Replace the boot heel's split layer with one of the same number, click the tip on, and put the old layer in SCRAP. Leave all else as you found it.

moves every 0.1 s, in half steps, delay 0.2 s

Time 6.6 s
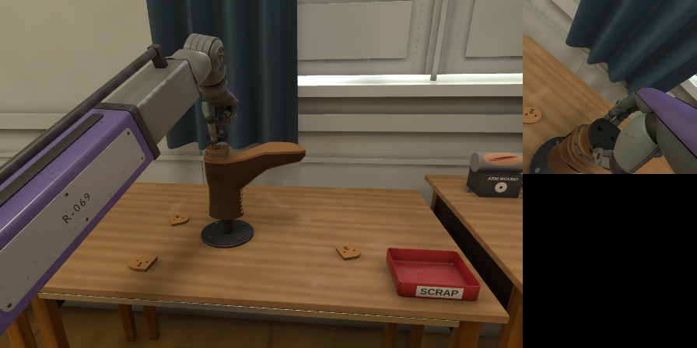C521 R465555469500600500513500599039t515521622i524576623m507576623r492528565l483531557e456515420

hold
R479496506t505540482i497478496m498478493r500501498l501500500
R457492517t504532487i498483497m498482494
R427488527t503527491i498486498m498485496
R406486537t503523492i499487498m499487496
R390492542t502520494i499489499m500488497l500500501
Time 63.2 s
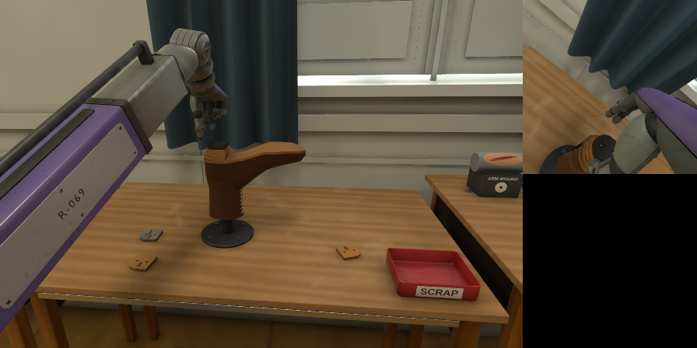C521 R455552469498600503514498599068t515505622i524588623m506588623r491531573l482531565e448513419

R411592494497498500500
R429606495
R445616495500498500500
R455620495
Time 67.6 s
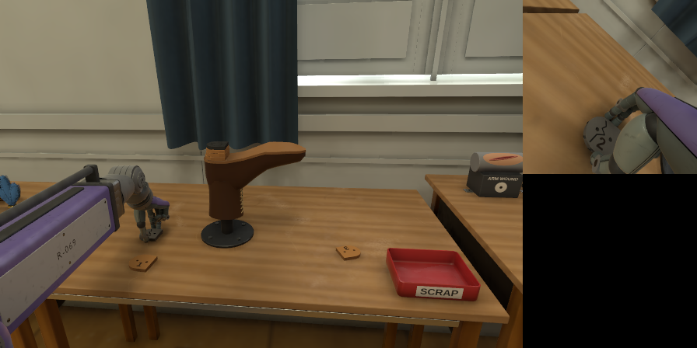C521 R415623467500600500512500599050t516515622i523583623m507579623r492529570l484530560e414572414

R524388486500516500500
R530376483500520500500
R530372483500522500500m499488498r500500497
R533372484500522500500
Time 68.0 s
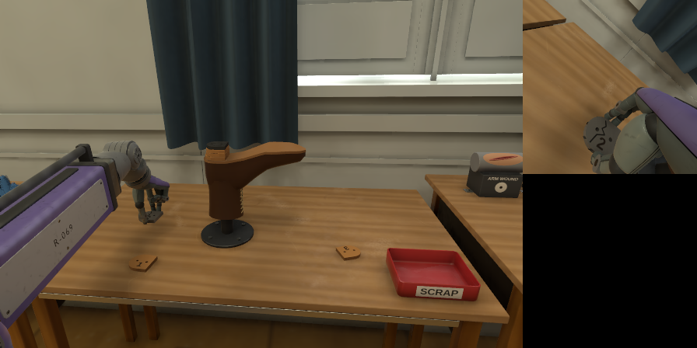C521 R418606466500600500519500598050t515516622i523581624m507579623r492528566l483531557e414558413

R537374483499522498500
R546376481500522500500
R557384478500522500500
R572396475500520500500
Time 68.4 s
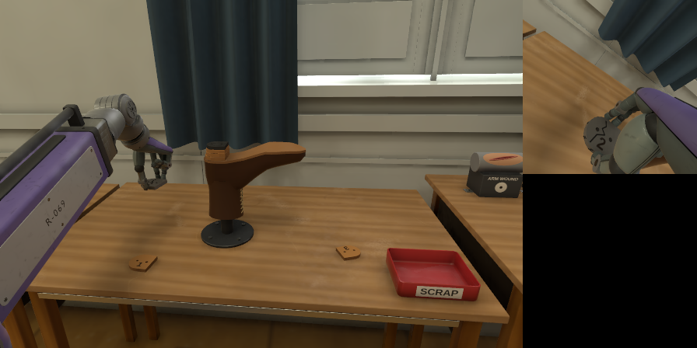C521 R424580462500600500534500594049t515516622i523581624m506579624r492528565l483531556e416537411

R590408474499518498500
R606428472499516498500
R617446470499514498500
R623468471500510500500
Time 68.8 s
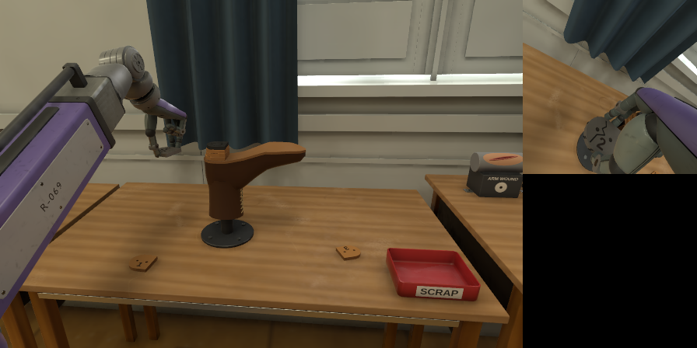C521 R438558458500600500547500588049t515516622i523581624m506579624r492528565l483531556e424519409

R627484470500508500500
R630498470
R628506472499504498500
R628510472499504498500
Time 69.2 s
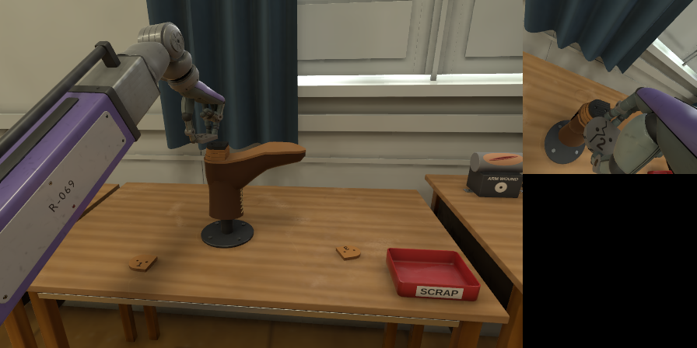C521 R463550452499600500554500584049t515516622i523581624m506579624r492528565l483531556e443512406

R628508472500506497500
R627508473
R628510472500504500500
R628510472500504500500
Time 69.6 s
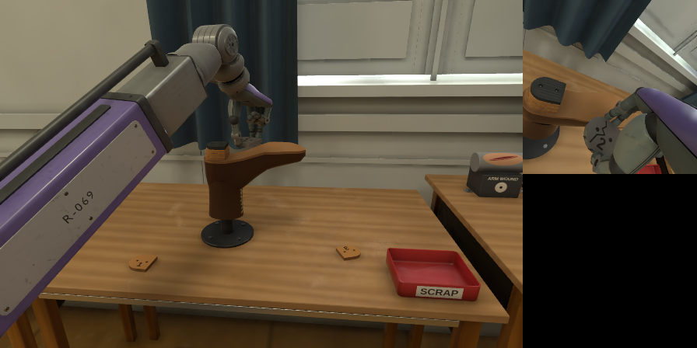C521 R489552446500600500556500583049t515516622i523581624m506579624r492528565l483531556e465513402

R627508470500504497500
R626508471500504497500
R626508471500506497500
R626514471499506498500
